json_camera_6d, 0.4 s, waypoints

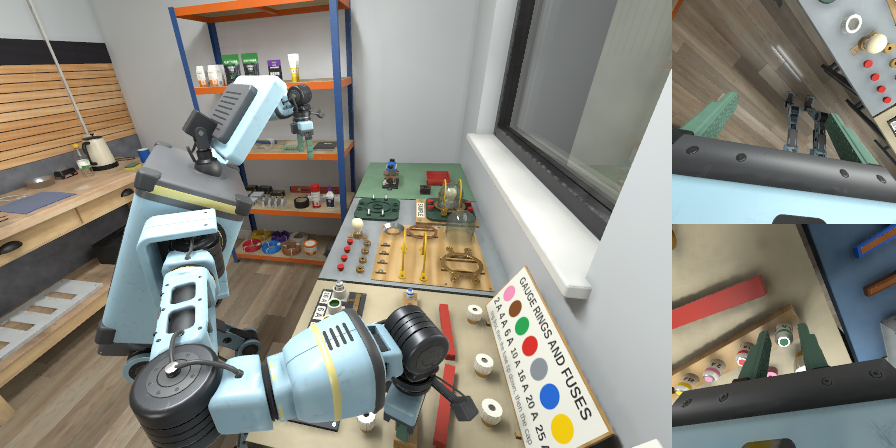R 124 347 531, 5 88 47, -50 43 -75, 34. L -120 -284 1197, 6 88 47, 37 42 -83, 110. Base. Camera 1461, -6 -88 -47
{"right": {"position": [0.124, 0.347, 0.531], "rotation": [0.862, 0.196, -0.468, -0.505, 0.428, -0.750], "gripper": 0.034}, "left": {"position": [-0.120, -0.284, 1.197], "rotation": [0.926, -0.222, 0.305, 0.372, 0.417, -0.829], "gripper": 0.110}, "base": [0.000, 0.000, 0.000]}

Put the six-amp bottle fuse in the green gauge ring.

{"right": {"position": [0.124, 0.347, 0.532], "rotation": [0.862, 0.196, -0.468, -0.505, 0.428, -0.750], "gripper": 0.000}, "left": {"position": [-0.120, -0.284, 1.197], "rotation": [0.926, -0.222, 0.305, 0.372, 0.417, -0.829], "gripper": 0.110}, "base": [0.000, 0.000, 0.000]}
